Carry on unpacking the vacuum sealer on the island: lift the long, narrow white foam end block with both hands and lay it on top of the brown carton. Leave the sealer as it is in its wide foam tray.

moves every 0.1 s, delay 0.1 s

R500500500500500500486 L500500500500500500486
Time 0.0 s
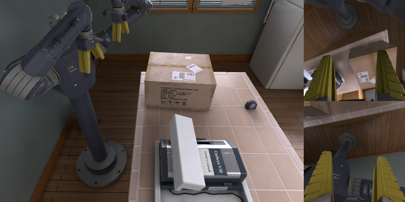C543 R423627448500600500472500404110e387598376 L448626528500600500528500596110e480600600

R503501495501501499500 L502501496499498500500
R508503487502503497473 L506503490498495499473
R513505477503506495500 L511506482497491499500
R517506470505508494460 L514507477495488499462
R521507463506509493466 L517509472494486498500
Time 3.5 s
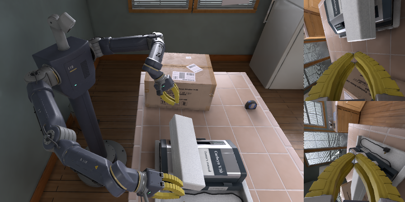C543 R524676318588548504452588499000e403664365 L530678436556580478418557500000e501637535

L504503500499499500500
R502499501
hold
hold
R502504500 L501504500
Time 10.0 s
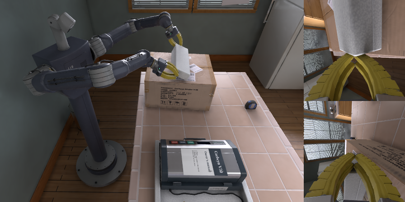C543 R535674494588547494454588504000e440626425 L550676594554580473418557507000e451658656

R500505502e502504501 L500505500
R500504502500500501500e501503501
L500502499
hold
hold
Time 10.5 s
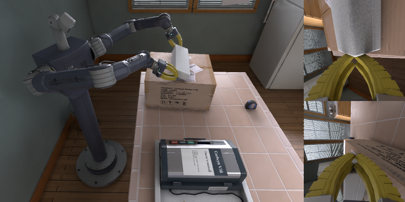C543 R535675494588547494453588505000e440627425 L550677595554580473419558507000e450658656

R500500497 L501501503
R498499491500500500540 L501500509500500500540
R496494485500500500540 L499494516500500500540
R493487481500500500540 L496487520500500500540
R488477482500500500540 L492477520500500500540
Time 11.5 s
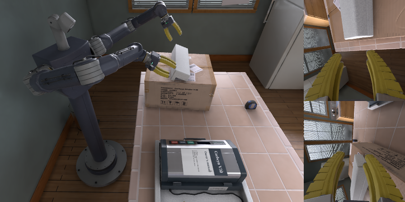C543 R522653484588546494454589504068e429610413 L539655607554580473419558507081e446658658

R479471502500500501540 L479471502500500501529
R482477502500500501528 L483477501
R489486501 L489486500
L495494500500500500500
hold
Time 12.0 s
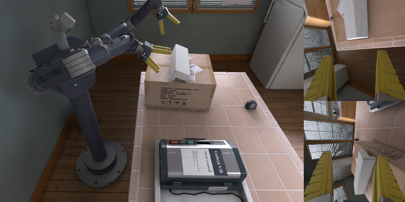C543 R514642485588547494453588504110e423602412 L531645607554580473418557507110e447657658

hold
R499500500
hold
hold
hold
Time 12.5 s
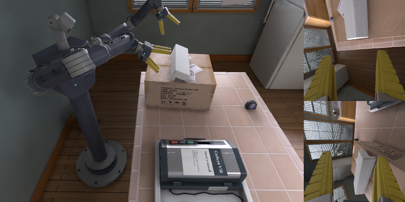C543 R514643485588547494453588504110e423602412 L531645607554580472418557507110e447657658

hold
hold
hold
hold
hold
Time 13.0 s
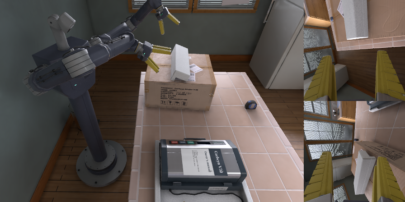C543 R514643485588547494453588504110e423602412 L531645607554580472418557507110e447657658

done
